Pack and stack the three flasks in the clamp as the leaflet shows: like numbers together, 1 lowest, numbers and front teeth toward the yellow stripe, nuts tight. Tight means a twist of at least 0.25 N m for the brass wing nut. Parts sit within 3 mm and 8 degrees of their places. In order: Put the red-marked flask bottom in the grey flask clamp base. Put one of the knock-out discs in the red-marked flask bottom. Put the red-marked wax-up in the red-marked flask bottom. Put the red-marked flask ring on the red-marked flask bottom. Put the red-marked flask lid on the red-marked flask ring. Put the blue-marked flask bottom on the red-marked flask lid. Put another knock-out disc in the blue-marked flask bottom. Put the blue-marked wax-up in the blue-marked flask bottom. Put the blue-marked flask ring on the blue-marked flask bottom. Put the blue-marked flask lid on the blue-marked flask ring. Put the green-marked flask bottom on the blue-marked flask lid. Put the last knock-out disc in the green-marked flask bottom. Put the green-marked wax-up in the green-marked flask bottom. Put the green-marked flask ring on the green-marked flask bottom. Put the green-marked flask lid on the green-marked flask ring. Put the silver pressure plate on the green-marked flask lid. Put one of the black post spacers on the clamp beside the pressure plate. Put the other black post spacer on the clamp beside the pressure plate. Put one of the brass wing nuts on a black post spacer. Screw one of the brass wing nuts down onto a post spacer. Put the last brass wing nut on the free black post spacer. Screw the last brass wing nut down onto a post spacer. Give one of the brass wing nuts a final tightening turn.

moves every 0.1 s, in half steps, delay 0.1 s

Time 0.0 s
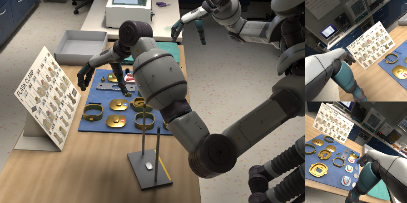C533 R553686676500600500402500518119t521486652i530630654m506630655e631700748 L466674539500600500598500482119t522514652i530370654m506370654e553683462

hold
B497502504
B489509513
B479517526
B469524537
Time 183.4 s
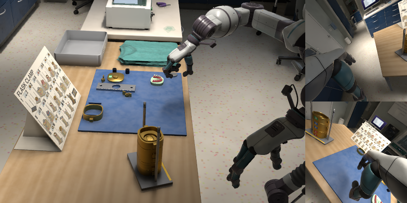C533 R539713636500600500406500467028t524524633i524592635m509554592e643667731 L578674438500600500591500541119t522514652i530370654m506370654e706630397

R505526613
R505528613
R502528612
R502528612
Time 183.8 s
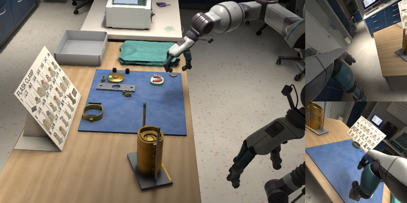C533 R540719659500600500406500467029t524524633i524592635m509554592e659660735 L578674438500600500591500541119t522514652i530370654m506370654e706631397

R502530612
R502532612
R502534610
R502534610
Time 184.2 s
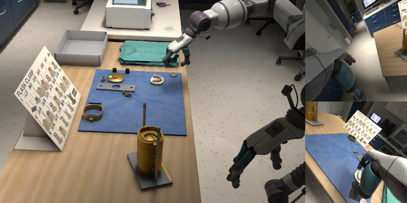C533 R540724679500600499406500467029t524524633i524592635m509554592e667655735 L578674438500600500591500541119t522514652i530370654m506370654e706631397

R501538608
R502548598
R501556581
R500550550
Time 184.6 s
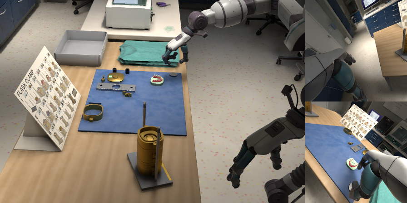C533 R541734702500600499405500467029t524524633i524592635m509554592e672653735 L578674438500600500591500541119t522514652i530370654m506370654e706631397

R501538523
R499520504
R500506500
hold
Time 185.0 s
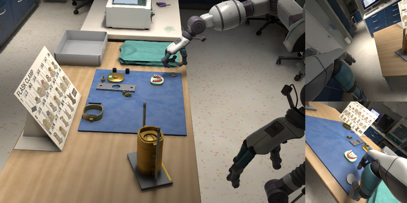C533 R541741707500600499405500467029t524524633i524592635m509554592e671653735 L578674438500600500591500541119t522514652i530370654m506370654e705631397

hold
hold
R501514496
R502530493
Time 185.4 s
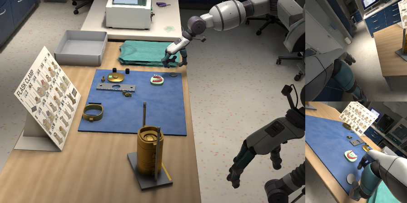C533 R541741707500600500405500468029t524524633i524592635m509554592e671653735 L578674438500600500591500541119t522514652i530370654m506370654e705631397

R500542494
R499544496
R499540498
R502532499
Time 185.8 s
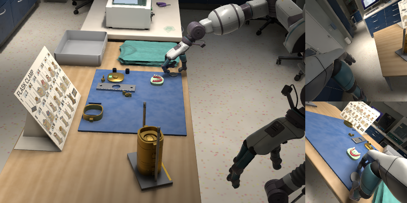C533 R541750706500600499405500467029t524524633i524592635m509554592e669656735 L578674438500600500591500541119t522514652i530370654m506370654e705631397

R500518500
R500506500
hold
hold
hold
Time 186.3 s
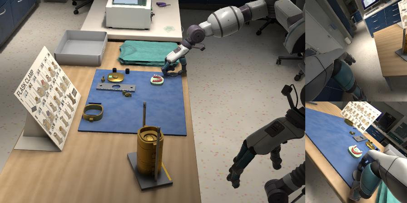C533 R541752706500600500405500467029t524524633i524592635m509554592e668656735 L578674438500600500591500541119t522514652i530370654m506370654e705631397

R500502500
hold
R500504500
hold
hold
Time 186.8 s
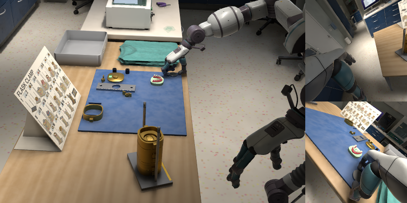C533 R541753706500600500405500467029t524524633i525592635m509554592e668656735 L578674438500600500591500541119t522514652i530370654m506370654e705631397

R500502500
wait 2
R500498500t500501500i500499501
Rt500505500i500495500
R500498500t500508500i501492500
R500498500t500511500i501490500
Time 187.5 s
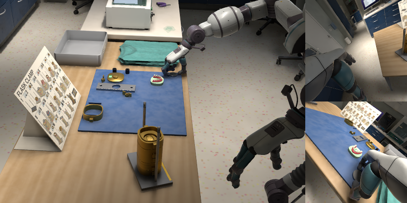C533 R541753706500600500405500467023t524528633i525588635m509554592e668656735 L578674438500600500591500541119t522514652i530370654m506370654e705631397

Rt500510500i500501500
Rt500500499i500498499
Rt501503497i501494497m500500496
Rt501504497i502488496
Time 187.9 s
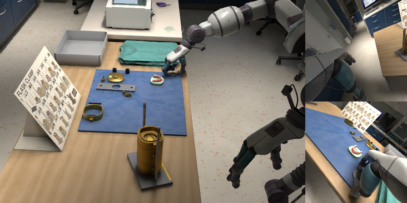C533 R541752706500600500405500467020t524530633i525587635m509554592e668656735 L578674438500600500591500541119t522514652i530370654m506370654e705631397

R500500500t501506497i501491497
Rt501510497i502490497m500500496
R500498500m500500496
Rm500500496
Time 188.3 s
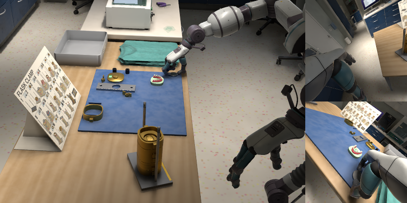C533 R541752706500600500405500467020t524529633i525586635m509554587e668656735 L578674438500600500591500541119t522514652i530370654m506370654e705631397

R500496500i501490497m500500496
R500496500
Rm500500496
hold
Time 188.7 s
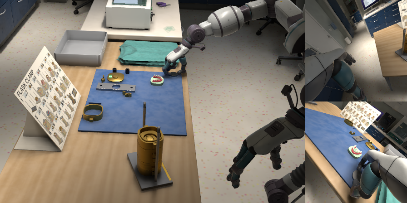C533 R541752706500600500405500467020t524529634i525586635m509554582e669656735 L578674438500600500591500541119t522514652i530370654m506370654e705631397

hold
R499480498m500501498
R499458490
R496436466
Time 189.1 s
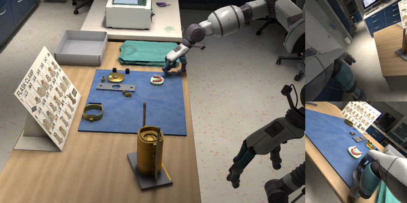C533 R541749706500600500405500468021t524529634i525586635m509555580e669656735 L578674438500600500591500541119t522514652i530370654m506370654e705631397

R496428439
R491434415
R490450398
R488466389
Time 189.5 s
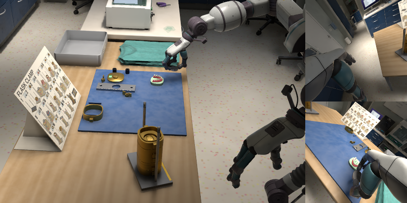C533 R540735689500600500405500468021t524529634i525586635m509555579e668655735 L578674438500600500591500541119t522514652i530370654m506370654e705631396

R486470385
R488474384
R490476384
R490476384
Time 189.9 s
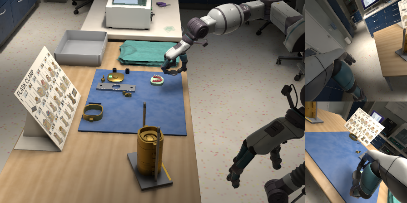C533 R537729666500600500405500468021t525529634i525586635m509555579e659662734 L578674438500600500591500541119t522514652i530370654m506370654e705631396

R490478384e429542486
R488478384500498500500
R490478384
R490480384
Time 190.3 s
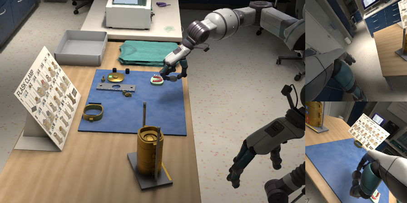C533 R535725645500600500406500467021t525529634i525586635m509555579e648669732 L578674438500600500591500541119t522514652i530370654m506370654e705631397

R490480384
R490478382
R490478382e397540447
R488478384e394532440
